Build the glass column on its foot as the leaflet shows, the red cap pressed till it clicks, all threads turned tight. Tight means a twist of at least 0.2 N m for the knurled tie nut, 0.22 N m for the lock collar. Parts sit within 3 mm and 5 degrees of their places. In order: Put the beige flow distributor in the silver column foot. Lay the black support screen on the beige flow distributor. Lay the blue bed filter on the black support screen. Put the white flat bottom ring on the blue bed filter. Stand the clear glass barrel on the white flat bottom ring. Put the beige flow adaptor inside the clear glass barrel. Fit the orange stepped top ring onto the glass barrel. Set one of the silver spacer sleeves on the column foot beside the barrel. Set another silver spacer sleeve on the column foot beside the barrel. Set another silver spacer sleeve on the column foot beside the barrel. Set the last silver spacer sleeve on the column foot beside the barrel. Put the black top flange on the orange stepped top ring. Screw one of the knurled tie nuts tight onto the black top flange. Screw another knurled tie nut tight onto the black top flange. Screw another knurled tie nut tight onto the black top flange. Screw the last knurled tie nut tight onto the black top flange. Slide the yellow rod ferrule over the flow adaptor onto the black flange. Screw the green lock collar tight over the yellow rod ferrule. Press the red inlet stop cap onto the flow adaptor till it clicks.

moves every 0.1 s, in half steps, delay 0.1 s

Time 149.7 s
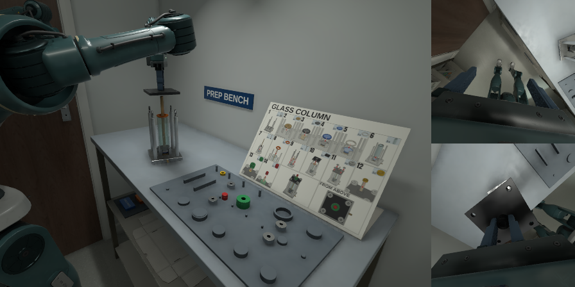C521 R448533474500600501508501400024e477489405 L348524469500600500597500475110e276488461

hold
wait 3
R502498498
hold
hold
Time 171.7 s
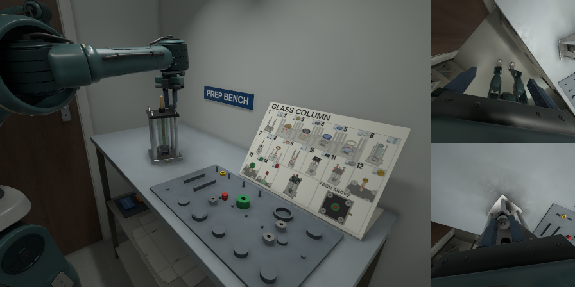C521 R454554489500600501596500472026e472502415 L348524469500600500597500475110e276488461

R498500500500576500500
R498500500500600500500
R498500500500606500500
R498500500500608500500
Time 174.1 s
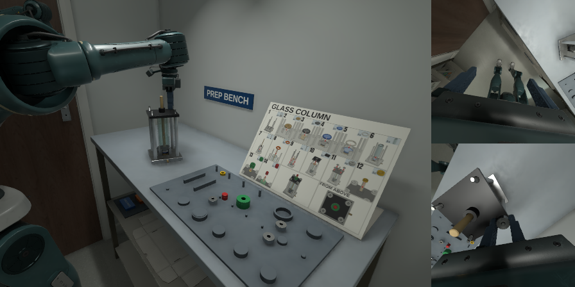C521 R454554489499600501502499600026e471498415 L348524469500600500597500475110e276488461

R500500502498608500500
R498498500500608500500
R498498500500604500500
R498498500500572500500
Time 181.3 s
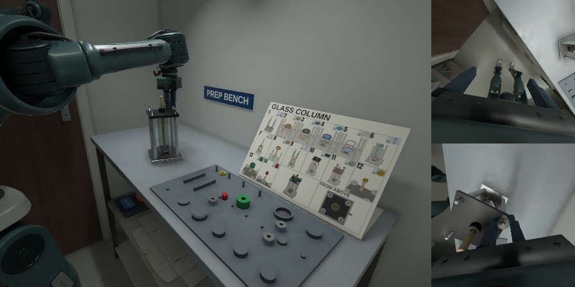C521 R454554489499600501554499584026e471498415 L348524469500600500597500475110e276488461

R498498500500576500500
R498498500500532500500
hold
hold
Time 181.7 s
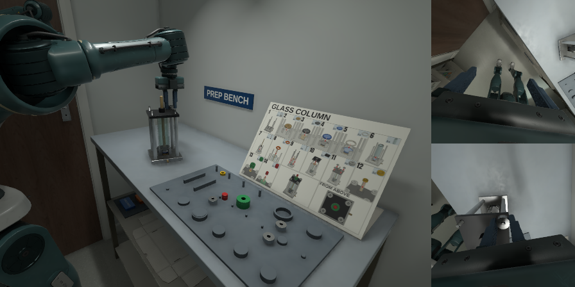C521 R454554489500600501585500552026e471496415 L348524469500600500597500475110e276488461

R498498500500500500510
hold
hold
hold
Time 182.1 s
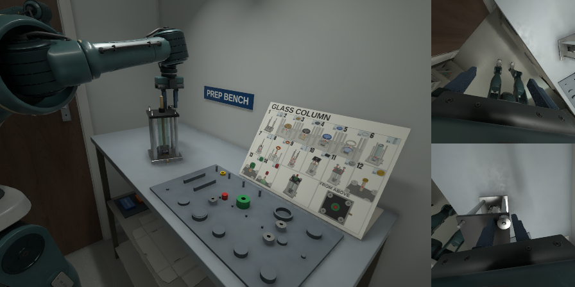C521 R453554489500600501585500552036e471496415 L348524469500600500597500475110e276488461

R502500500500496500500
R502500500500462500500
R502500500500418500500
R500500500500392500500
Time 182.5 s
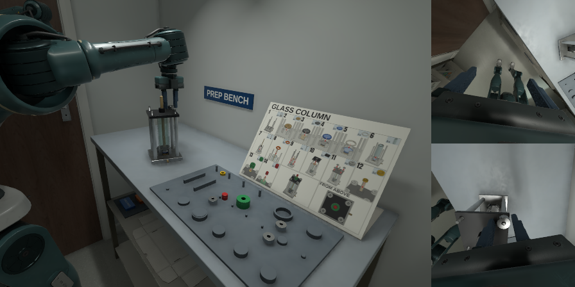C521 R454554489500600501574500567036e471497415 L348524469500600500597500475110e276488461

R500500500500386500500
R500502500500386500500
R500500500500384500500
R500500500500386500500e500498498
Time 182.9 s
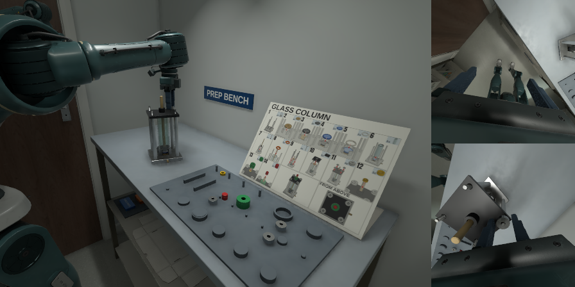C521 R454554489500600501501499600036e471498415 L348524469500600500597500475110e276488461

R500500500500386500500
R500500502500384500500
R500500500500384500500
R500500500500384500500
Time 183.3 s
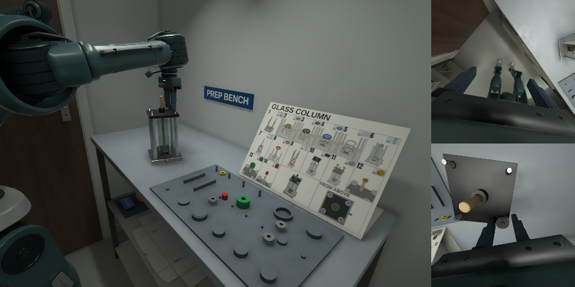C521 R454554489500600500426500568036e471499415 L348524469500600500597500475110e276488461

R500500500500384500500
R500500500500384500500
R500500500500384502500
R500500500500386502500
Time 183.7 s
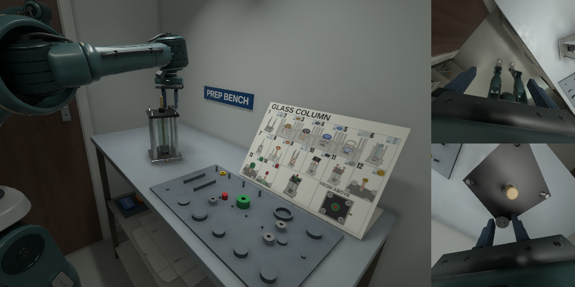C521 R454554489500600501400500490036e471500415 L348524469500600500597500475110e276488461

R500500500500386500500
R500500500500384500500e500496498
R500500500500386500500
R500498500500386500500
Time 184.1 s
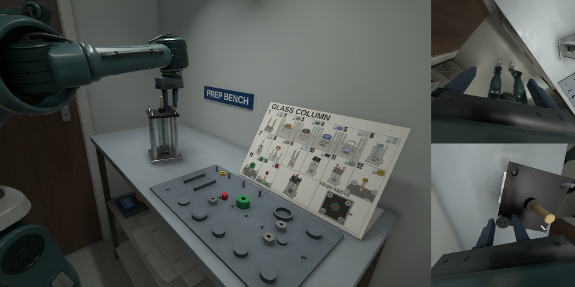C521 R454554489500600500441500420036e471501415 L348524469500600500597500475110e276488461

R500500500500384500500
R500500500500384500500
R500500500500388500500
R500500500500424500500
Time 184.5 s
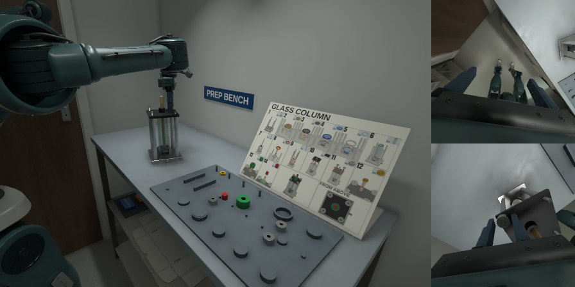C521 R454554489500600501520501402036e471501415 L348524469500600500597500475110e276488461

R500500500500468500500
hold
R500500500500500500464
hold
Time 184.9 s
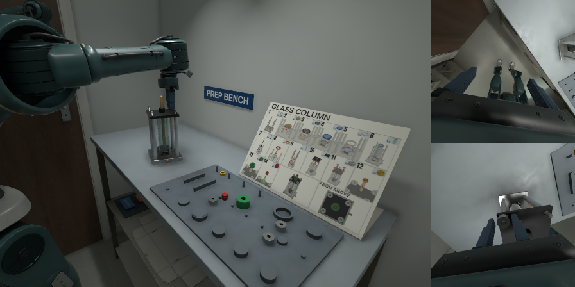C521 R454554489500600501543501410035e472502415 L348524469500600500597500475110e276488461

hold
hold
R500500502500502502500
R500500502500536502500
